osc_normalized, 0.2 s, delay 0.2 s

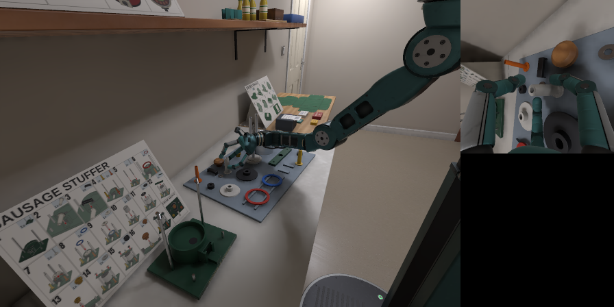R 661 -63 922, 62 54 -57, -43 -37 -82, 48, tips 0 -32 152, 28 16 152, -27 16 153. Base. Camera 238 673 1414, 42 -77 -47, -89 -46 -5

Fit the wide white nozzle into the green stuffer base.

[-0.001, -0.001, -0.003, 0.000, 0.000, 0.000, 0.37, 0.000, 0.000, 0.000, -0.016, -0.008, 0.003, 0.018, -0.009, 0.000, 0.000, 0.000, 0.000]
